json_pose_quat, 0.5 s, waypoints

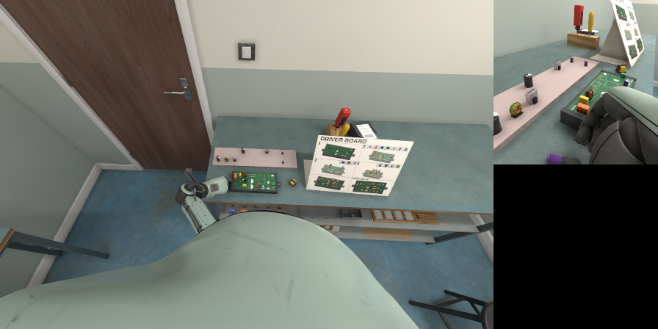R 526 265 30, 49 18 -85, 39 -92 2, 11, tips 22 35 129, 23 78 130, 8 52 90, -13 49 79. Base. Camera 98 16 936, 52 12 -84, 23 -97 0
{"arm": {"position": [0.526, 0.265, 0.030], "rotation": [0.043, -0.943, -0.195, -0.267], "gripper": 0.011, "thumb": [0.022, 0.035, 0.129], "index": [0.023, 0.078, 0.130], "middle": [0.008, 0.052, 0.090], "ring": [-0.013, 0.049, 0.079]}, "base": [0.000, 0.000, 0.000]}

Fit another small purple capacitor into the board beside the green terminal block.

{"arm": {"position": [0.551, 0.278, 0.010], "rotation": [0.043, -0.947, -0.178, -0.265], "middle": [0.007, 0.053, 0.089]}, "base": [0.000, 0.000, 0.001]}
